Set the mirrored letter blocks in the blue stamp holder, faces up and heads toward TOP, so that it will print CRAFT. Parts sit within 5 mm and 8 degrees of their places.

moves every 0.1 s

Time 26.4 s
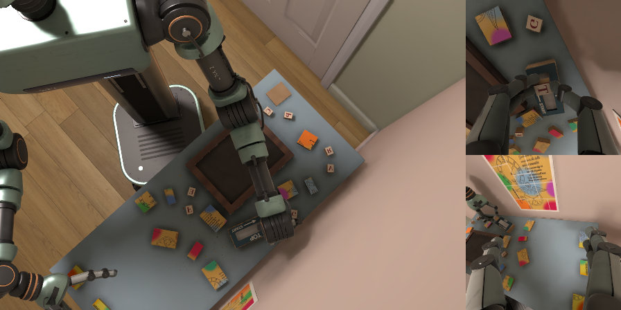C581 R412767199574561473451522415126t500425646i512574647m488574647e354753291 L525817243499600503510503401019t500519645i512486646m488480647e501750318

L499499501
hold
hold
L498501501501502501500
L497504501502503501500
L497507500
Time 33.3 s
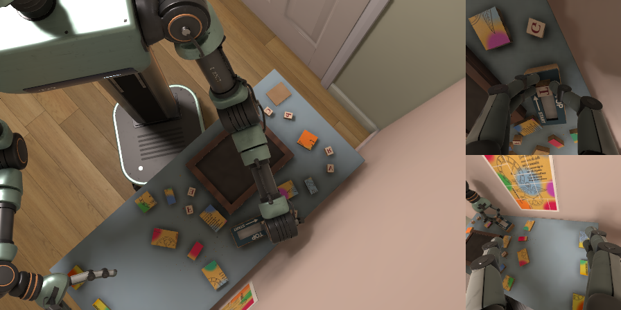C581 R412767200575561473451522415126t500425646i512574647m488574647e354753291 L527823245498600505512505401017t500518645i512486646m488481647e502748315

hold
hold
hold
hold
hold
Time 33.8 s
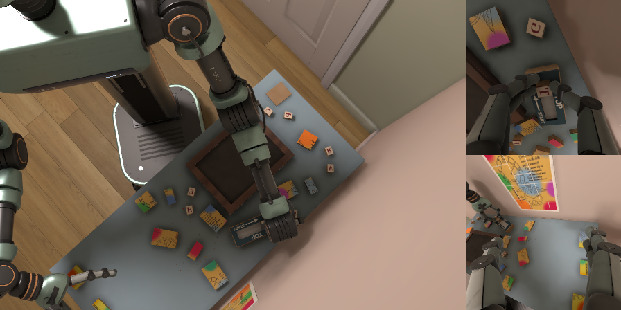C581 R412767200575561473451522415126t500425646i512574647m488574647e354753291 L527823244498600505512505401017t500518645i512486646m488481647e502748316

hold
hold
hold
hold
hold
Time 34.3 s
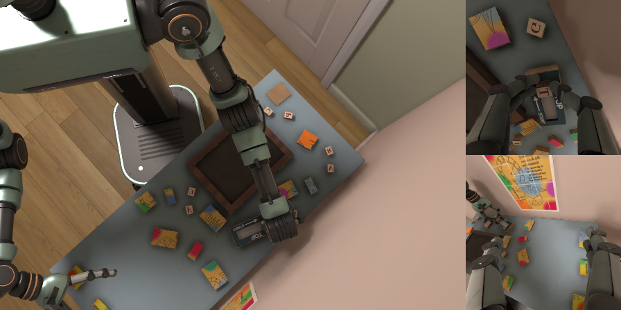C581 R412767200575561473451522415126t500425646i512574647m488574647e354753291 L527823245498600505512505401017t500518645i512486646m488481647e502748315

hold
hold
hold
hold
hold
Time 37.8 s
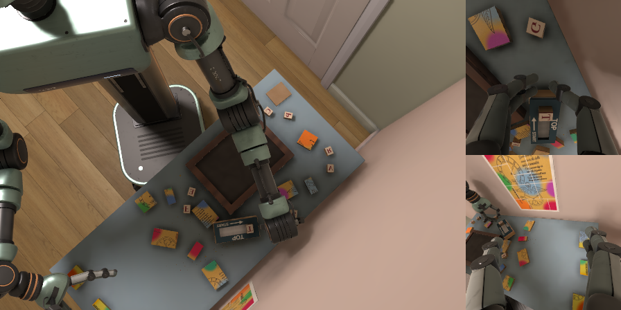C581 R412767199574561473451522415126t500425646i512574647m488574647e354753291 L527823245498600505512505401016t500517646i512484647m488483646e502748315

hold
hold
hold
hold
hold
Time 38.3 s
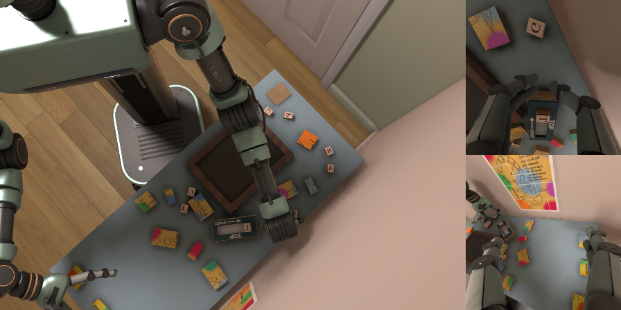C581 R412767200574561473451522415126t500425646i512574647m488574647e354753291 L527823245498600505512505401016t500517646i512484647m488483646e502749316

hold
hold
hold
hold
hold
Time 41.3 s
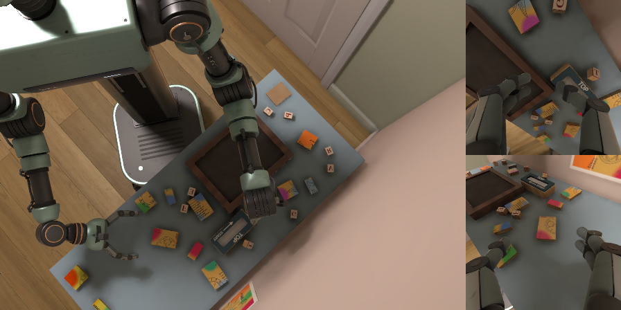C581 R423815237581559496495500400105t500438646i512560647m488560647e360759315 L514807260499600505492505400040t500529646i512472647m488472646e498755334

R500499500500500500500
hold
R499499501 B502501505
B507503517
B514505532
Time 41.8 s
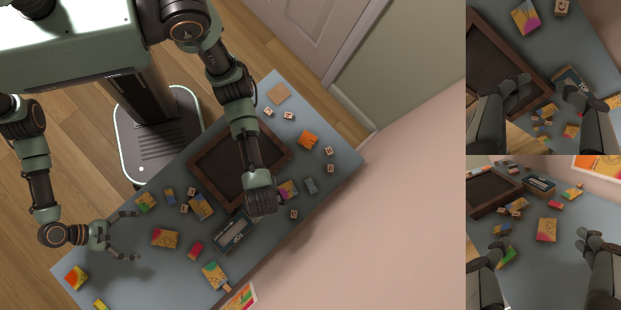C581 R425815237581559497497500400105t500438646i512560647m488560647e362759313 L516807261499600505494505400040t500529646i512472647m488472646e499755335

B520507546
B524509557
B528511566
B530513571
B531513573
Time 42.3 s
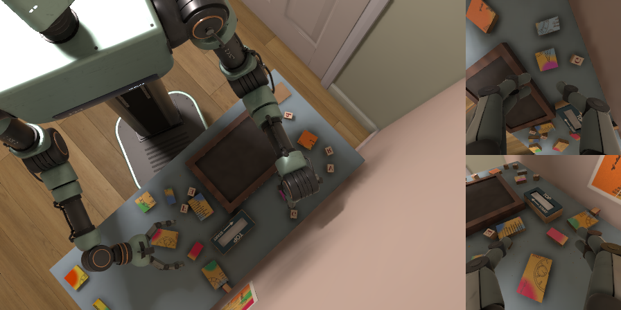C581 R458815230580559515518500402105t500438646i512560647m488560647e379759291 L541807273497600505515505401040t500529646i512472647m488472646e509755342

B530513572
B527511566
B523510557
B519507547
B513505532
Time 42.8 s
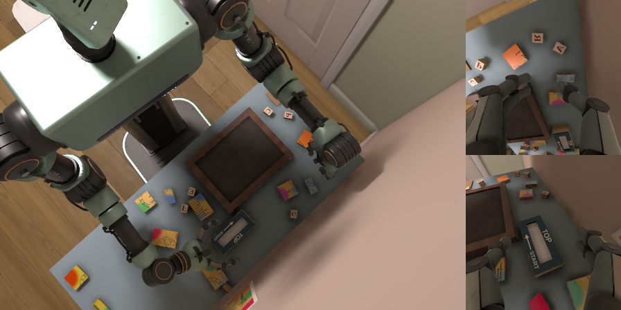C581 R494815232574559532540500408105t500438646i512560647m488560647e402759274 L565808292496600504537505407040t500529646i512472647m488472646e517755353

B507502517
hold
hold
hold
hold
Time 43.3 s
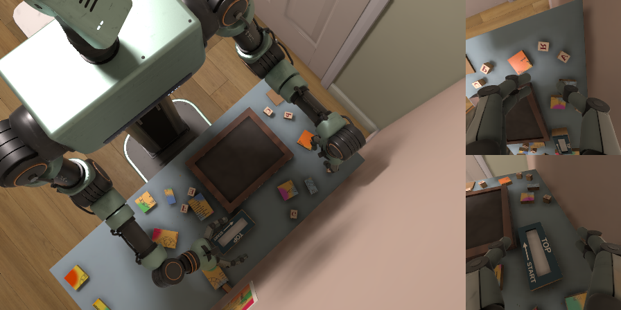C581 R497815233573559535543500410105t500438646i512560647m488560647e405759272 L567807296496600504540505409040t500529646i512472647m488472646e518755354

hold
hold
hold
hold
R498499501500499500500
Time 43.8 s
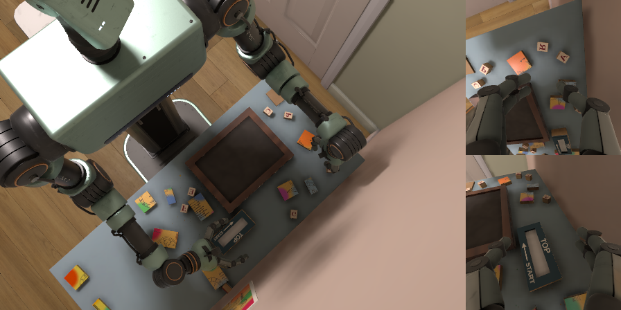C581 R498815233573559535543500410105t500438646i512560647m488560647e406759272 L567807295496600504540505409040t500529646i512472647m488472646e518755354

R496501500500494500500
R494503500500489500500
R493505500500487500500
R492505500500487500500
R492504500500487500500
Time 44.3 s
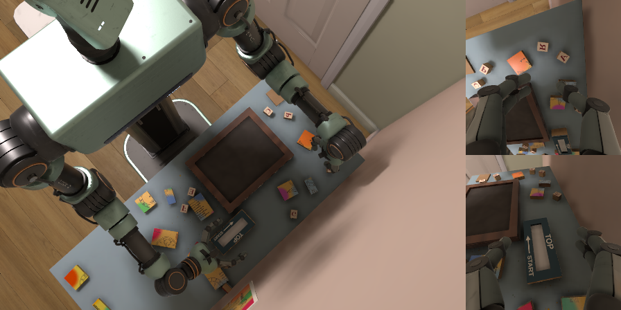C581 R495817233566559547558500419105t500438646i512560647m488560647e408758264 L567807295496600504540505409040t500529646i512472647m488472646e518755354

R492504501500487500500
R495502501500491500500
hold
hold
hold
hold
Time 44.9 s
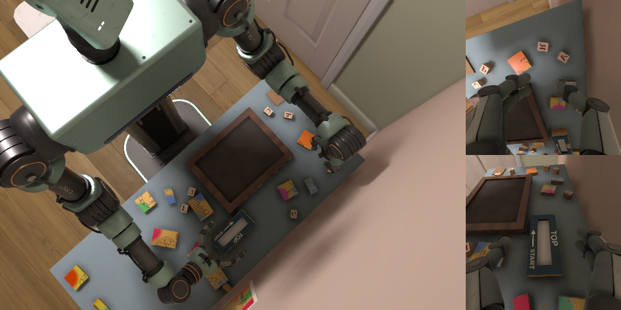C581 R493818233559559555568500426105t500438646i512560647m488560647e411757260 L567807295496600504540505409040t500529646i512472647m488472646e518755354

R499499501
R499499502
hold
R499499501
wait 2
R499504500
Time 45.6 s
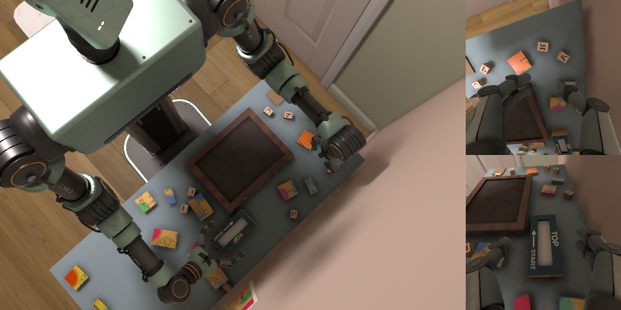C581 R493818234559559555568500426105t500438646i512560647m488560647e411757260 L567807295496600504540505409040t500529646i512472647m488472646e518755354

R500510499t500505500i500497500m500497500
R500520499i500496500m500496500
R500527500t500505500i500496500m500496500
R499525501i500496500m500496500
R499517500i500496500m500496500
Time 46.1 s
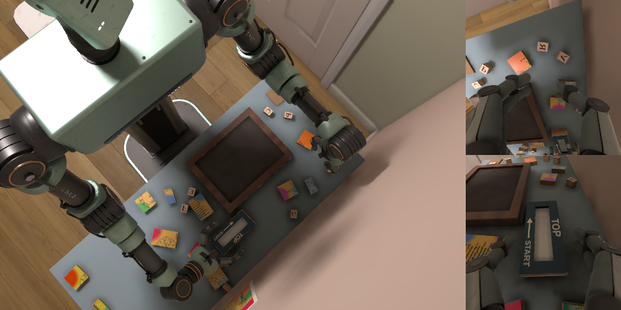C581 R493830233559559555568501426095t500444646i512556647m488556647e415755255 L567807295496600504540505409040t500529646i512472647m488472646e518755354

R499507500499501500500t500502500i500496500m500496500
R499501501t500502500i500496500m500496500
Rt500503500i500496500m500496500
Rt500503500i500496500m500496500
Rt500503500i500496500m500496500
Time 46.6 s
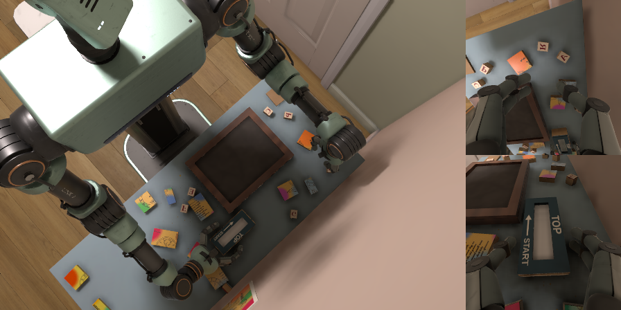C581 R493831233560559554567500426086t500447646i512550647m488550647e416755255 L567807295496600504540505409040t500529646i512472647m488472646e518755354

Rt500503500i500495500m500495500
Rt500503500i500495500m500495500
Rt500504500i500495500m500495500
Rt500504500i500495500m500495500
Rt500504500i500495500m500495500
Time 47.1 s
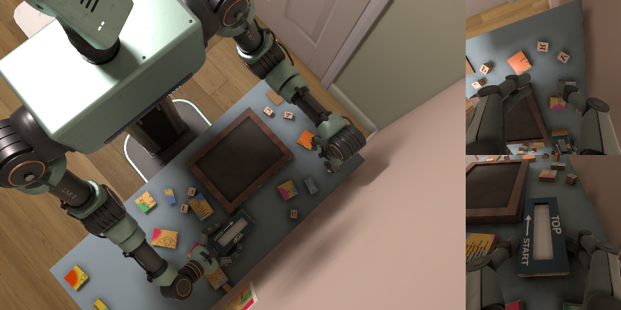C581 R493831233560559554567500426074t500452646i512543647m488543647e416755255 L567807295496600504540505409040t500529646i512472647m488472646e518755354

Rt500503500i500495500m500495500
Rt500503500i500495500m500495500
Rt500504500i500495500m500495500
Rt500505500i500495500m500495500
Rt500505500i500495500m500500499
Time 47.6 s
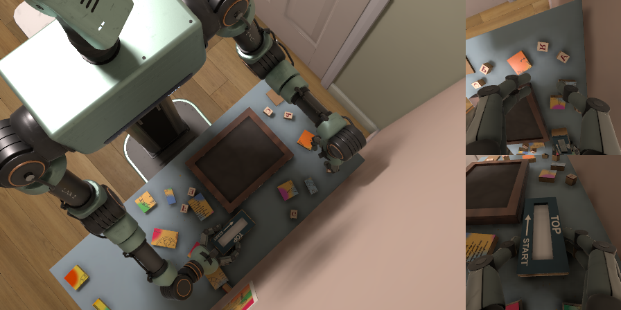C581 R493831233560559554567500426063t500457646i512537647m488538647e416755255 L567807295496600504540505409040t500529646i512472647m488472646e518755354

Rt500501500i500500499m500501500
Rt500509499i500493499m500493499
Rt500518497i500486498m500484498
Rt500525495i500480496m500479496
hold
Rt500526495i500480496m500478496
Rt500526494m500479496
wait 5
R501498500 L497497498498504499500t500508500i500491500m500491500
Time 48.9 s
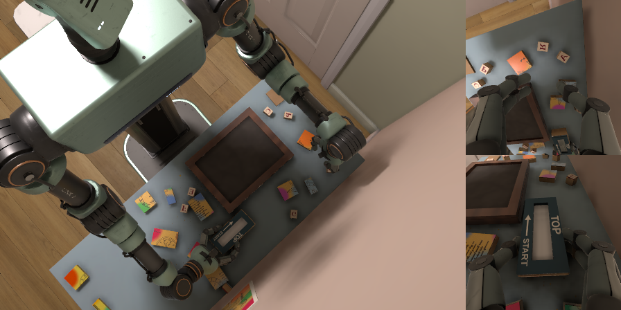C581 R493831233560559554567500426059t500459645i512535646m488537646e416755255 L567807295496600504540505409040t500529646i512472647m488472646e518755354

R505496502 L495495496495509497500t500517500i500483500m500483500
R512495505500499500500 L492493495493513496500t500516500i500484500m500484500
R519495508 L490492494492515495500m500489500
R527496511500499499500 L488491492492517495500
R532497513500499499500 L487491490492517495500
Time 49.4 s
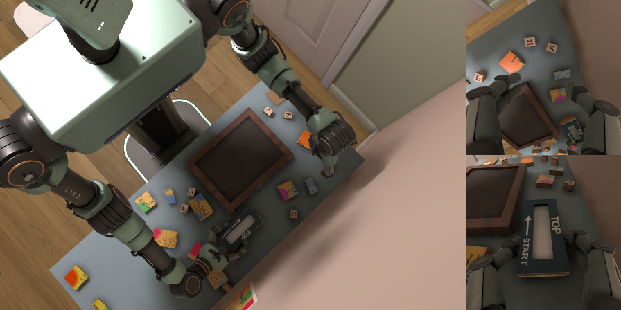C581 R501830236559559555568500427059t500459645i512535646m488537646e422753255 L563804292503600492518492402073t500546646i512456647m488455646e513757359

R529499512500499500500 L487491490491516495500
R524501509500499500500 L487491490491516495500
R515502506 L487491490491517495500
R507502504t500520496i500485497m500484497 L487491490491517495500
Rt500507499i500495499m500495499 L487492490491517495500
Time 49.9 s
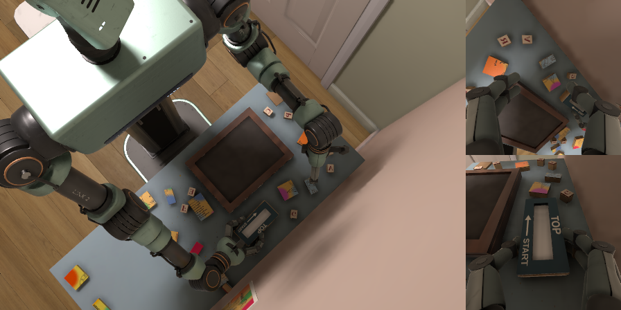C581 R512831240559559556569500428059t500459645i512535646m488537646e432748251 L557800286507596475486476404074t500546646i512455647m488455646e507757364

Rt500499500i500501500m500501500 L487492490492516495500
Rt500498500i500502500m500502500 L487492490492516495500
R499499500t500497500i500503500m500503500 L487492490491517495500
R499495500t500497500i500504500m500504500 L488492490491517495500
R499490500t500494500i500510500m500507500 L488492490491517495500
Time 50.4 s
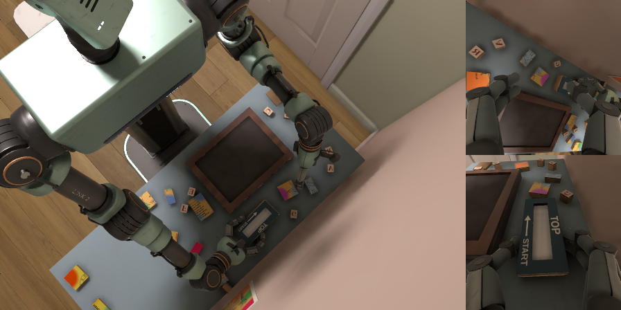C581 R512830240559559556569499428067t500455645i512538646m488540646e432748252 L550796280505591458455464418074t500546646i512455647m488455646e503757369

R499481501t500496500i500508500m500505500 L488492489491516495500
R498473500t500505500i500495500m500495500 L487493490491516495500
R492475495499504500500t500513500i500488500m500488500 L487493490491517495500
R486480490498509500500i500488500m500488500 L487492489491517495500
R479482484497514500500t500512500i500488500m500488500 L488492489492516495500
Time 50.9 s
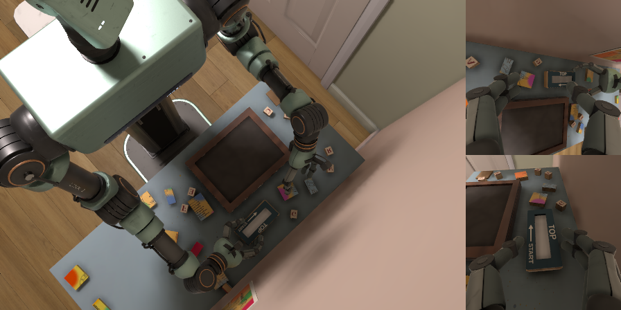C581 R510820238562560551565499424055t500462645i512535646m488535647e423755262 L544792274498582443430458442074t500546646i512455647m488455646e501757371

R476478480496517499500t500512500i500489500m500489500 L487492489492517495500
R473476479496518499500t500510500i500495500m500495500 L487493489491517495500
R474476480496518500500t500505500i500496500m500495500 L488493489491516495500
R474476479496519501500m500498500 L488494489491516495500
R474476478496519501500t500505499i500494499m500494499 L488493489491517495500
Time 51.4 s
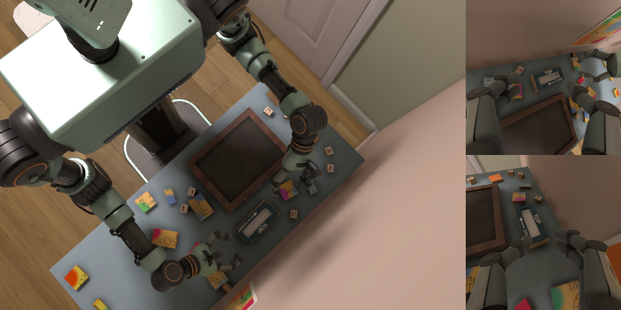C581 R496808226574563524536493407035t500473645i512525646m488525647e403759273 L537788267486573433413459473074t500546646i512455647m488455646e501757371

R474477479496518501500t500502500i500499500m500499500 L488493489491517495500
R475477479496518501500t500506499i500497499m500496499 L488493489492517495500
R475477479496518501500t500499500i500501500m500501500 L488494489492517495500
R474477479496519501500 L488493488491517495500
R474478479496519502500t500497501 L488494488491516495500
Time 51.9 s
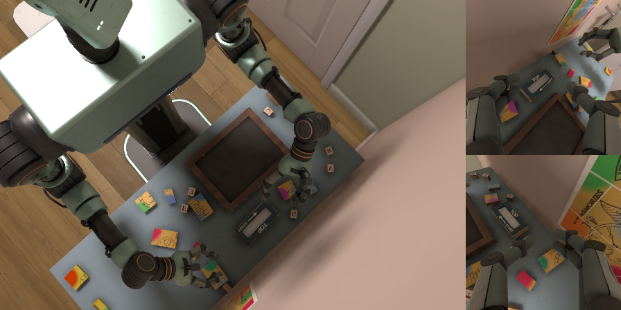C581 R483796214575566493504486401029t500476645i512523646m488523646e387759278 L531785261470564429406466508074t500546646i512455647m488455646e502758366

R475478479496518503500i500501501 L488494489491516495500
R475478478497518503500 L488494489492517495500
R475479478497519503500 L489494489492517495500
R474480478497519503500 L489494488491516495500
R474482478497518503500 L488494488491516494500
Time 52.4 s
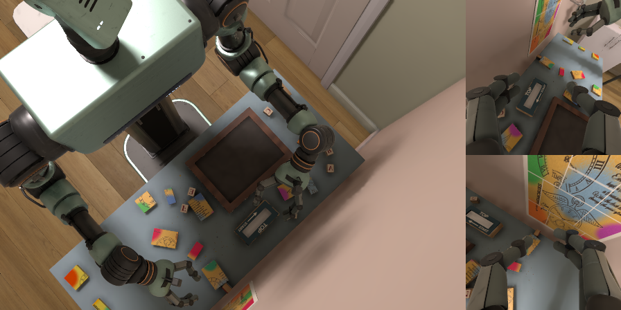C581 R469785201564569466471480406032t500475646i512524647m488523646e375756277 L524782254454556431411478541074t500546646i512455647m488455646e502759357

R477485480497518503500 L487495488492517495500
R480488483498518504500 L488495488492517495500
R486493489499516503500 L490496490492517495500
R492496493499512502500 L492497492492516495500
R496498497499507502500 L494498494493514496500
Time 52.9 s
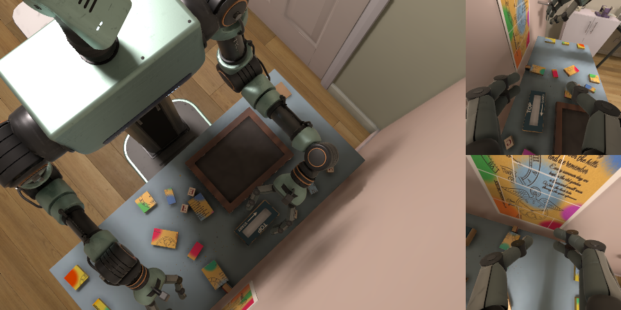C581 R459780193548570447447475419032t500475646i512524647m488523646e375756277 L518780248439551439427494568074t500546646i512455647m488455646e504758345

L496499497495510497500
L498499499497505498500
L498499500
hold
hold
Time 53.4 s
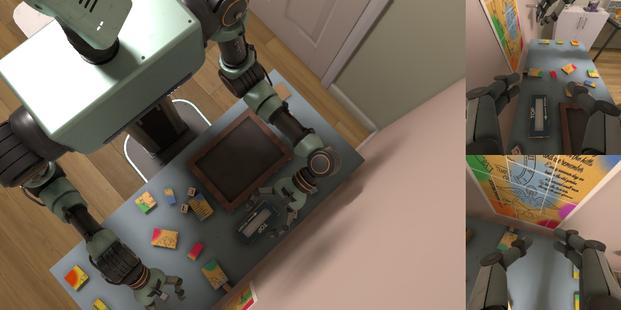C581 R459780193546571446446474420032t500475646i512524647m488523646e376756278 L517780247435550443434500575074t500546646i512455647m488455646e505758342

hold
hold
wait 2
R500499502
hold
hold
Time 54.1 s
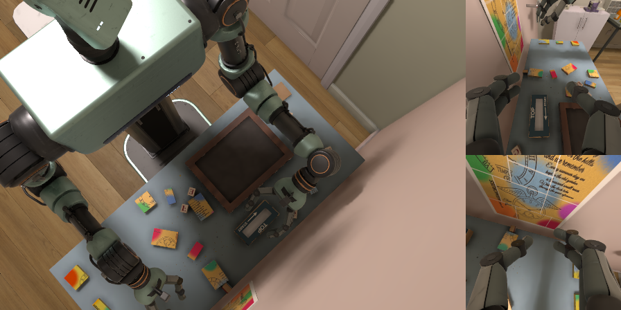C581 R459780193546571446446474420032t500475646i512524647m488523646e377756278 L517780247435550443434500575074t500546646i512455647m488455646e505758342

hold
B497503501
B488510503
B475520506
B464528509
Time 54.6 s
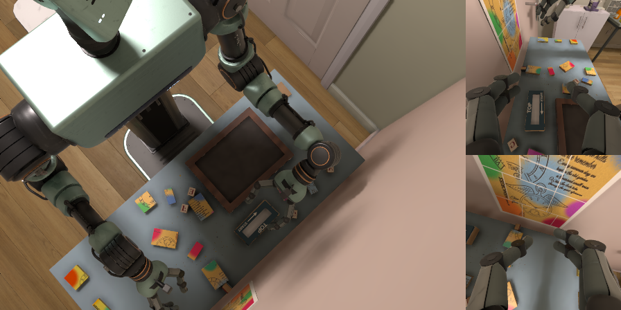C581 R461781200546571447447474419032t500475646i512524647m488523646e377756284 L518780255436550442433499574074t500546646i512455647m488455646e504758349

B458533510
B457534510
B461531509
R500502495 B471523508
B483514505
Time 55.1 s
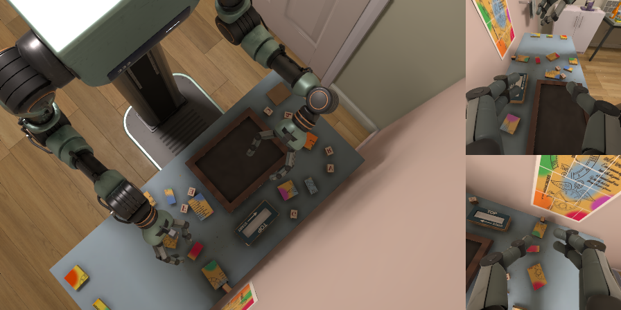C581 R464779230548570448450473418032t500475646i512524647m488523646e378756309 L520780287438550439430500572074t500546646i512455647m488455646e503758378

hold
hold
hold
hold
hold
